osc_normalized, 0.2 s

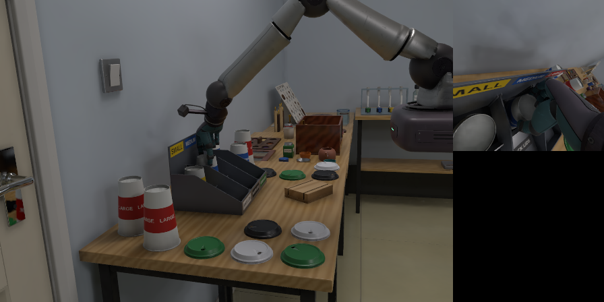R 694 8 118, -1 0 -100, 65 -76 0, 38, tips 15 11 124, 15 84 125, 6 43 72, -10 41 64, -22 40 58. Base. Camera 229 1168 427, 31 -92 -22, -95 -31 -5

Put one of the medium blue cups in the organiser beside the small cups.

[0.001, 0.003, -0.028, 0.000, 0.000, 0.000, 0.26, 0.000, 0.000, 0.000, 0.000, 0.000, 0.000, 0.000, 0.000, 0.000, 0.000, 0.000, 0.000, 0.000, 0.000, 0.000, 0.000, 0.000, 0.000]
